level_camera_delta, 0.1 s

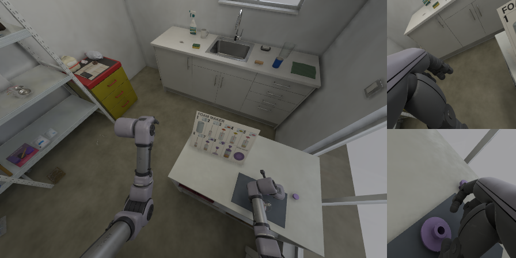R 479 888 106, 3 100 -1, 99 -3 -10, 27, tips 15 17 109, 23 75 109, 5 44 74, -11 40 66, -27 38 59. L -218 599 362, 0 100 0, -11 0 -99, 96, tips 15 12 123, 26 -105 124, 5 -106 125, -16 -106 122, -40 -102 103. Base. Camera 942, 0 85 53, 100 0 0

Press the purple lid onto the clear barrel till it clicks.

R501514501500501500501t500500500i500500500r500500500l500500499 L500500500500500500500 B500500500
